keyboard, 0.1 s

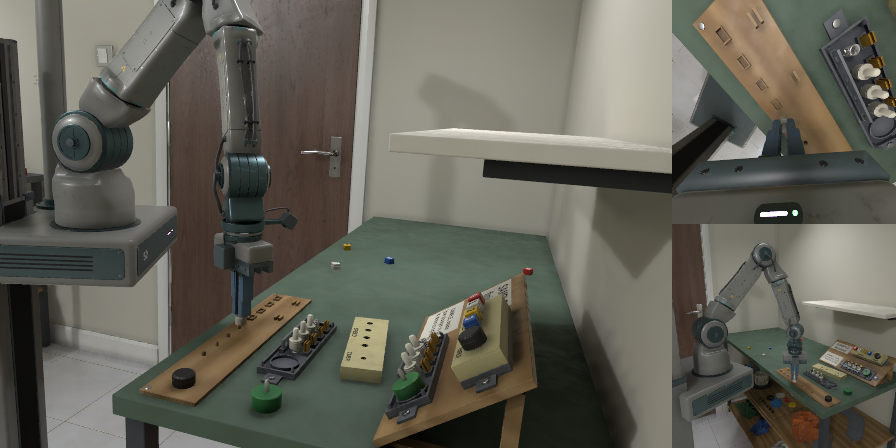R -141 329 845, 0 100 0, 67 0 -75, 8. Base. Camera 1164, 1 20 98, 100 -6 0

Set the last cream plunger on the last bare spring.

> r8 x7
